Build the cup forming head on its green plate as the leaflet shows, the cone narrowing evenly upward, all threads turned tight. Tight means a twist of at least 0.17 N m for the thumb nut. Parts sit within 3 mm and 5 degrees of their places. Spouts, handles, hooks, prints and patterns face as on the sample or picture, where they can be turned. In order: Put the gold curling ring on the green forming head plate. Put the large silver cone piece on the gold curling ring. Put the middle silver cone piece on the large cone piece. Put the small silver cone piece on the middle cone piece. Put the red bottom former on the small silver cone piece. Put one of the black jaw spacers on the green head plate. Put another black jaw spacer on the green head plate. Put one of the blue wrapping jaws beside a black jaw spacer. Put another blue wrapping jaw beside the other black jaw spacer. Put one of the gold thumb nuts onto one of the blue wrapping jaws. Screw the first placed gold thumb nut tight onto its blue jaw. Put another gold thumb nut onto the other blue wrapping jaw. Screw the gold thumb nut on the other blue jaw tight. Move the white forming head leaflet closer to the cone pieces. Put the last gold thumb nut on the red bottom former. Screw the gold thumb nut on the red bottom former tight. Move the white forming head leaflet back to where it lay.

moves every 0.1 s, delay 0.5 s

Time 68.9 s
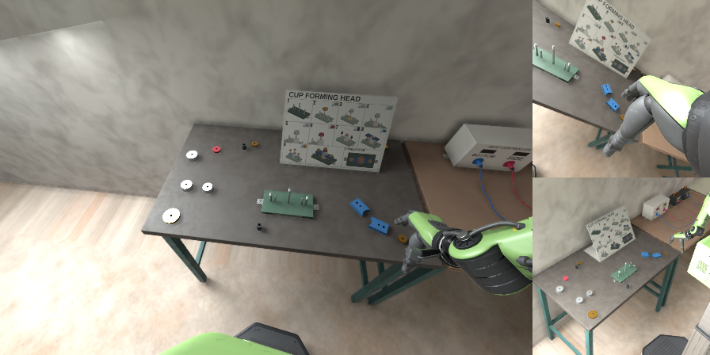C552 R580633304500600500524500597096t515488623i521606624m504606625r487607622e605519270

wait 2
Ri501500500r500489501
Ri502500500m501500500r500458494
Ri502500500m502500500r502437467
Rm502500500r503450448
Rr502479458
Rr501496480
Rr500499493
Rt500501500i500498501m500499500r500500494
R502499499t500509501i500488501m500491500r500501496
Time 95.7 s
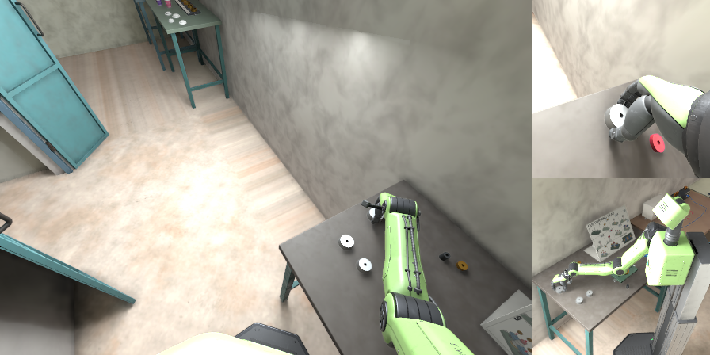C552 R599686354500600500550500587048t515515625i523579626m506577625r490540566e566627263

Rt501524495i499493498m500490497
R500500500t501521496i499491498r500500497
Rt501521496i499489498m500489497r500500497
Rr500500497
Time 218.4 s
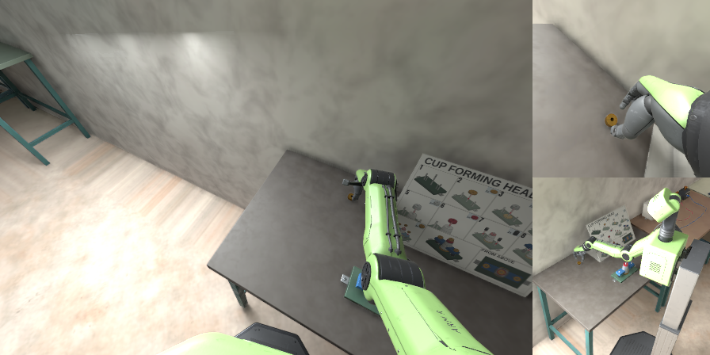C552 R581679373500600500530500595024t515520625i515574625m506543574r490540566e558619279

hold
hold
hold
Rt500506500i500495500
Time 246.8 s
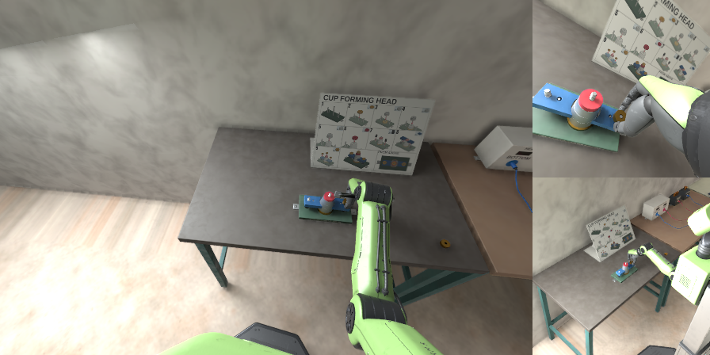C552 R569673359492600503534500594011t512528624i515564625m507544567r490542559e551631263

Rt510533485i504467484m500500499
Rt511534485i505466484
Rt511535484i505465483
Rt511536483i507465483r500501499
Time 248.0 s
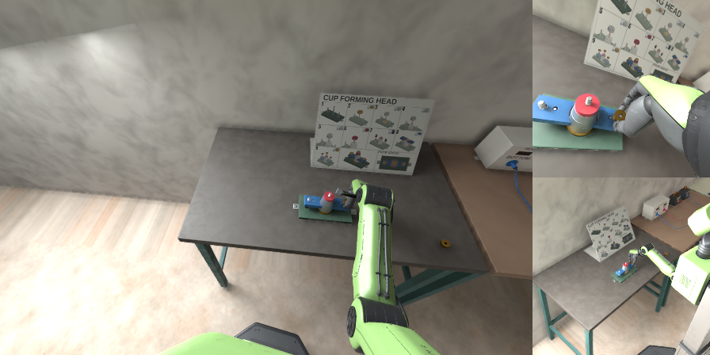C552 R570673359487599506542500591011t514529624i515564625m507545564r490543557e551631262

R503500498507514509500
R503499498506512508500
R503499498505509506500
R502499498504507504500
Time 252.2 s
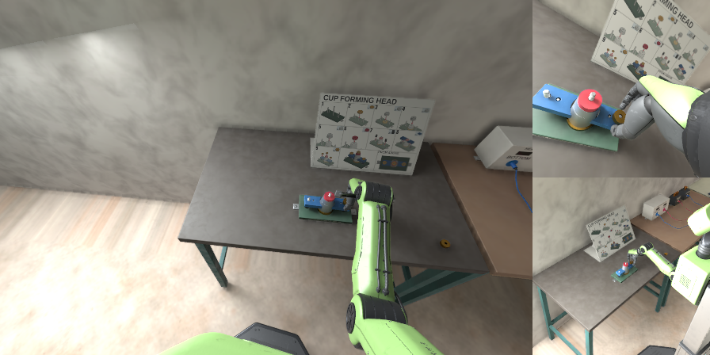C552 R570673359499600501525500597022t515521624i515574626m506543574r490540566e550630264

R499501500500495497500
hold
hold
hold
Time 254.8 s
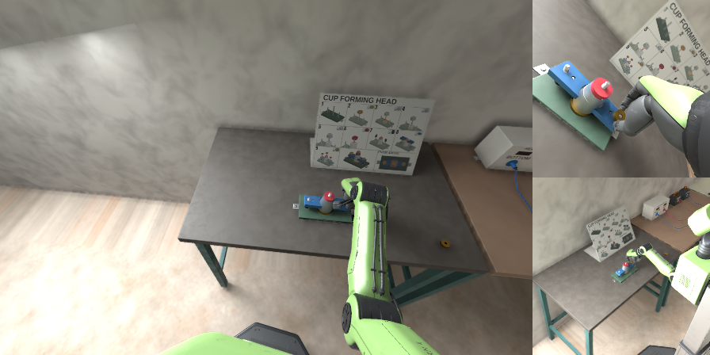C552 R570673359516599501500499600011t516529624i517565626m507544565r490542557e549630264

R502500499501513509500t511538482i507461479
R502500499501511507500t513542479i509459476
R503500499501508505500i509459477
R502500499501505503500
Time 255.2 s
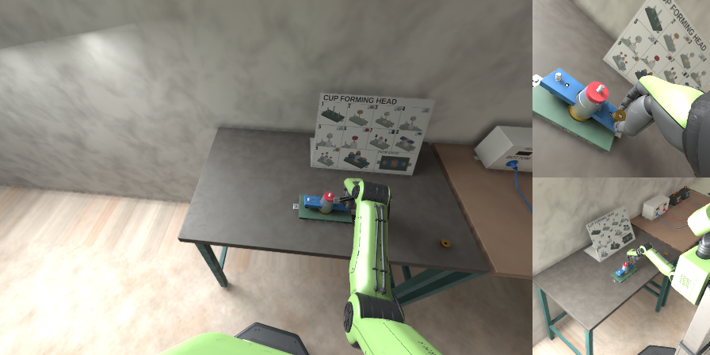C552 R569673359505600500516499599011t511529624i516564626m507544563r490543555e550630264

hold
hold
hold
hold
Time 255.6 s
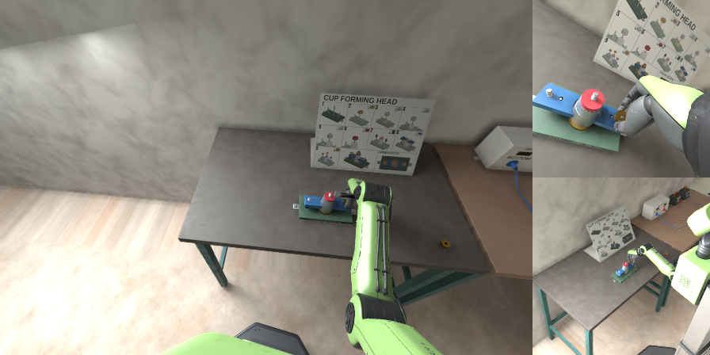C552 R569673359494600502531500595010t512529624i516564625m507545562r490544555e550630263

Rt513541479
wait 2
R502500499500503501500
R503500499501505503500
R503500499502509505500t514541479
R504500499503511507500
R504500498504514509500
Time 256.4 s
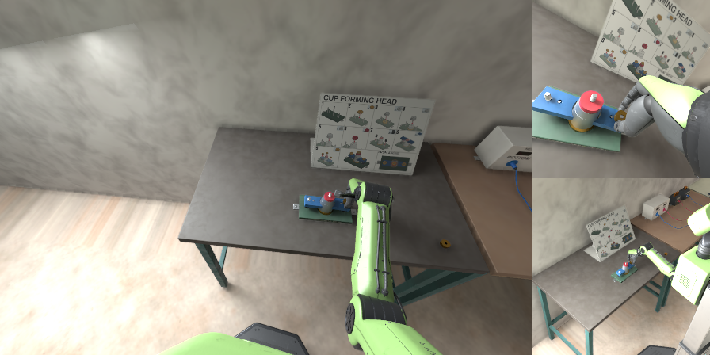C552 R569673359493600503532500595010t512530624i516564625m507545562r490544555e550630263

R504499498505515509500
R504499498506514509500
R504500497506513508500
R504500498504510506500t515541478
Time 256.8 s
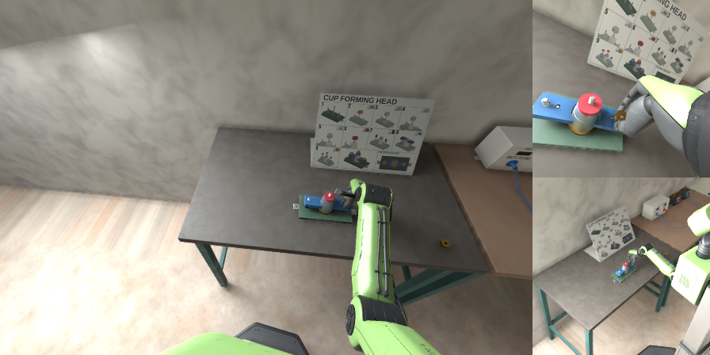C552 R569673359487599506542500591010t513529624i516564625m507545562r490544555e551631262

R504500498503507504500
R504500498502504502500
R504500498501503501500
hold
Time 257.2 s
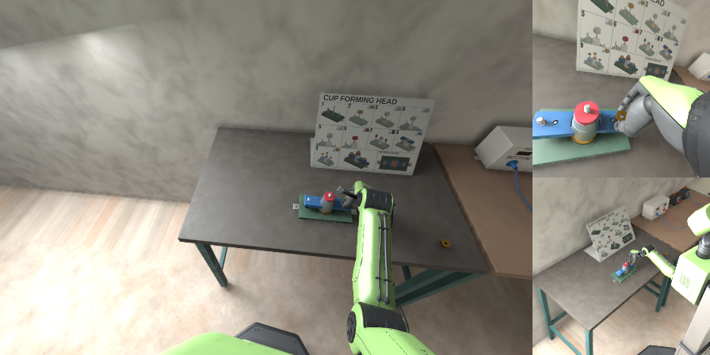C552 R569673359477596517558500582009t511530623i516564625m507545562r490544555e551632259

Rt497530483
Rt493507498i507466479
hold
hold
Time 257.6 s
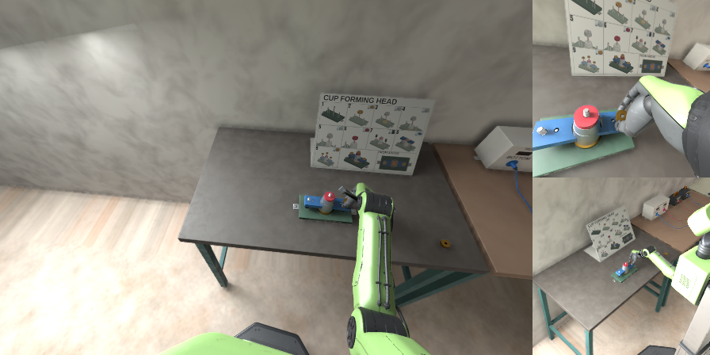C552 R569673360474594521562500578000t524539621i516562625m507545562r490544555e551633258

R501499491t494507497i508465478
hold
Rt496506496
Rt494501499i506471483m500500502r500499502
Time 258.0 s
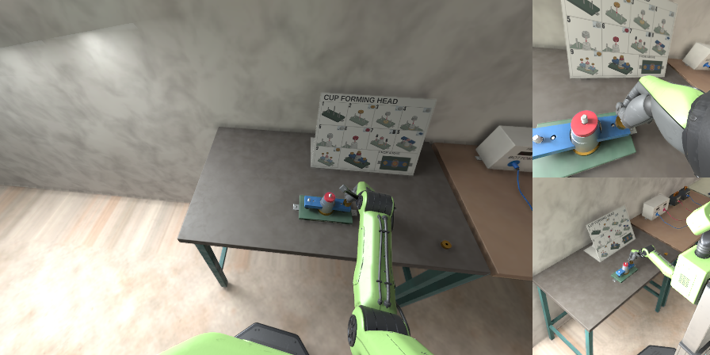C552 R570673360474594522563500578000t527561611i517555623m507545562r490544555e551632257

R500499491t492481508i502492495m500497504r500497506
Rt489463512i498514500m500499507r500498506
Rt489460512i497519501m500500509r500497507
Rt489465509i497519501r500499506
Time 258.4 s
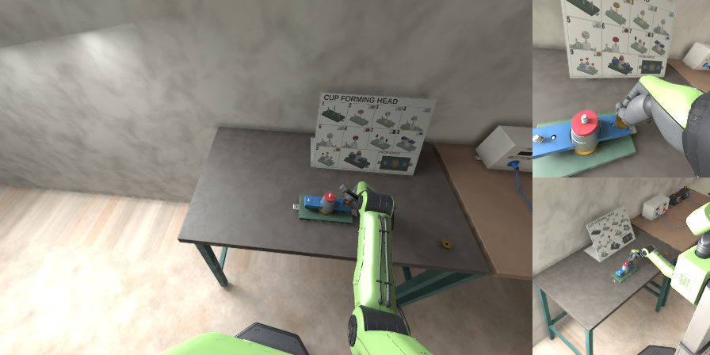C552 R570673360474594522563500578000t527561612i516555624m507545562r490544555e551632257

Rt487467506i499510501m499500505
Rt486470503i500502500
R499510497t485471502i500498500
R498510495498499500500t484470501i500498500
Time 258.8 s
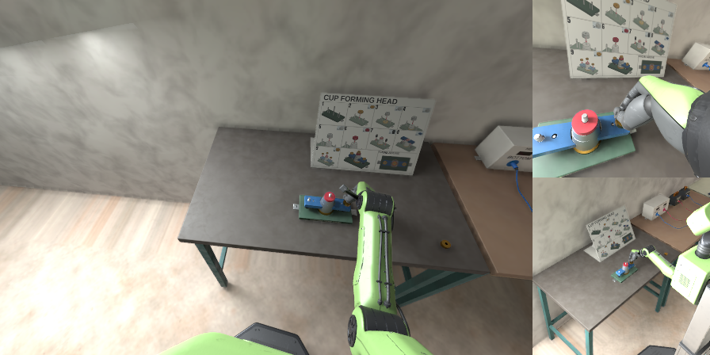C552 R570672360474594522563499578000t526544619i515566624m507543569r490541562e551633258

Rt484470501
Rt484469501
R499511493t484468500
Rt484466499i500501500
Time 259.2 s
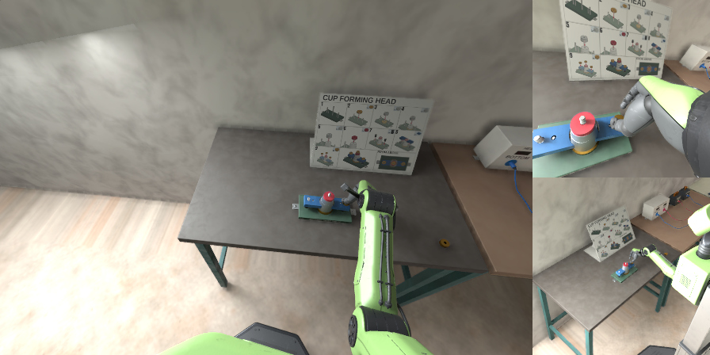C552 R570671361474594523563499577014t521530622i514575625m506543574r490540566e551633258

R500505495t493482499
R501492502t507511501
R501489504t510519502
R500490504t508515501
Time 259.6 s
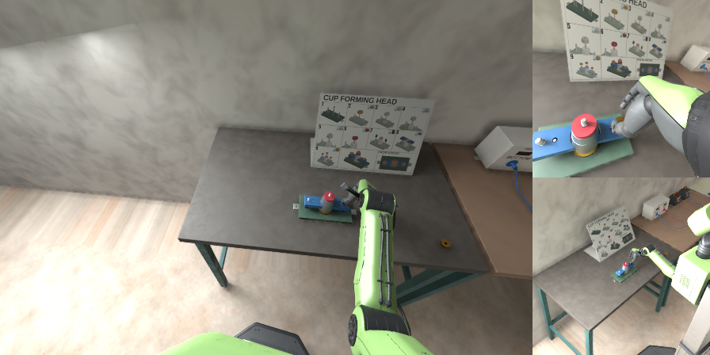C552 R570671360474594522563499577025t513519624i514575625m506543574r490540566e551632258

R500492502t504508500
hold
hold
hold
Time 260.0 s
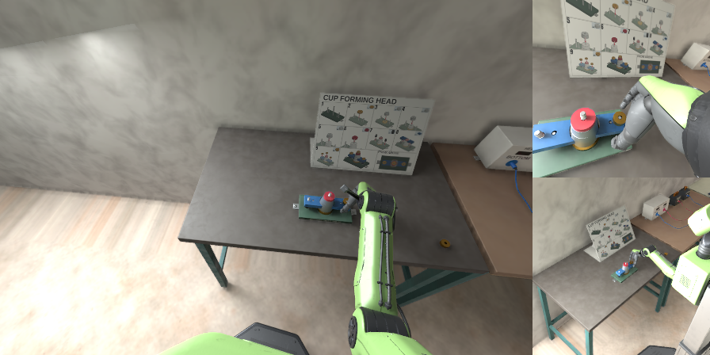C552 R570671360474594521563500578034t511511624i515576625m506543574r490540566e551633258

hold
hold
R500500501499498499500t500499500i500501500
R499500501498496497500t501509499i501491499m500500499r500500499
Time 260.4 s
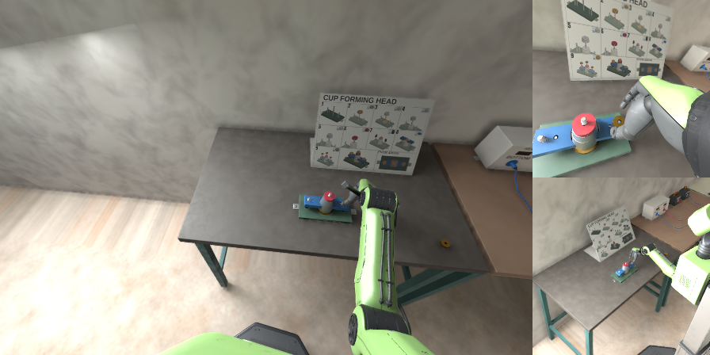C552 R570669360474594521563500578026t515518624i515576625m506543574r490540566e551632259

R499500500497493495500t500502500i500498500m500501500r499500500
R499500500495491494500t501511498i501489498m500500499r500500499
R499500500495489492500t502524493i503477493m500500497r500500497
R499500500495487491500t500503500i500497500m501500500r501500500
R498501499495486491500t499489503i498511503m500500502r500500501
R498500499495485490500r500500502
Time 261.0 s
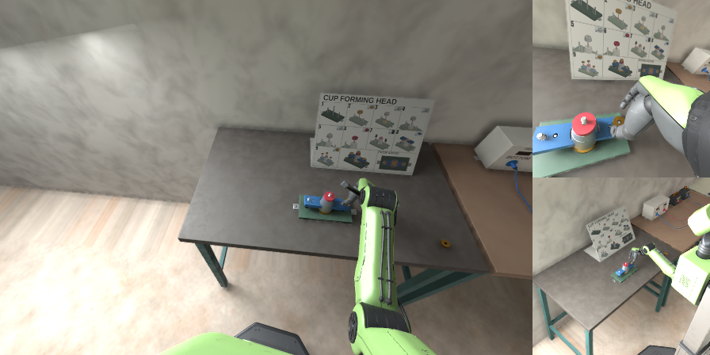C552 R570669360477596517559500581019t515523624i515572625m506543574r490540566e551632260

R498501499496485490500i499508501
R498502499497485490500t500497500
R498503499497485490500
R498503500498485490500
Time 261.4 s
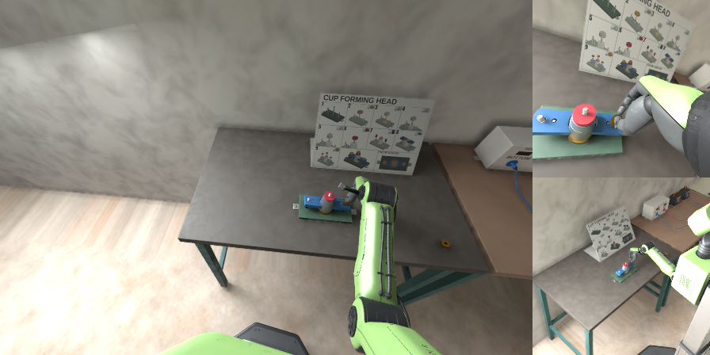C552 R570669360486599507543500590010t516530623i516566624m507543573r490540565e551631263

R498503500498486490500
R498504500499486490500
R498505500499486490500
R497505500500486490500
